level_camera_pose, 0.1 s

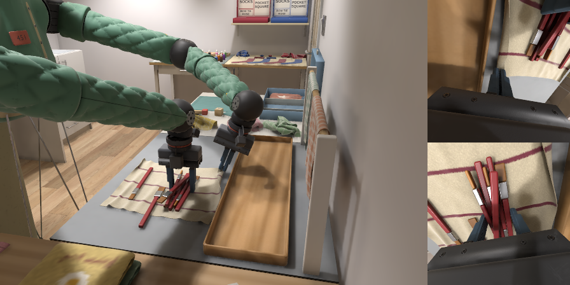R -94 477 844, 1 100 0, 98 -1 -20, 49. L 25 467 951, -33 94 7, -92 -34 20, 2. Base. Camera 494, 0 38 93, 100 1 0
R476619461501600500598499480049 L506617488467594507408466520002 B500500500

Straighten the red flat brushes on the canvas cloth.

R476619462500600500598500480046 L506617488467594507408467520005
